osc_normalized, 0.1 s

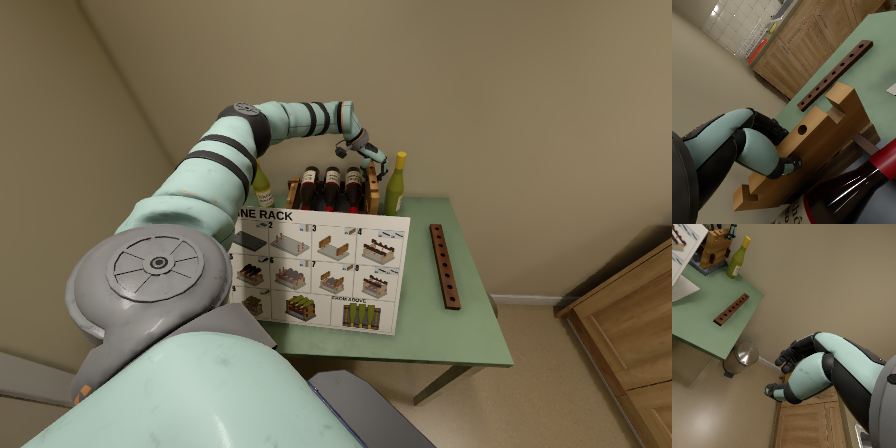R 345 -256 352, 0 0 -100, 92 38 0, 26, tips 12 20 105, 20 59 105, 6 59 105. L 591 385 187, 0 3 -100, -64 77 2, 17, tips 14 -24 104, 19 -53 105, 5 -53 105. Base. Head 42 46. Camera 66 54 639, 50 46 -73, 67 -75 -2

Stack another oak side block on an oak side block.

[0.000, 0.000, 0.000, 0.000, 0.000, 0.000, 0.35, 0.000, 0.000, 0.000, 0.000, 0.000, 0.000, 0.000, 0.000, 0.000, 0.002, 0.000, -0.009, 0.000, 0.000, 0.000, 0.94, 0.000, 0.000, 0.000, 0.000, 0.000, 0.000, 0.000, 0.000, 0.000, 0.000, 0.000, 0.000, 0.000, 0.000]
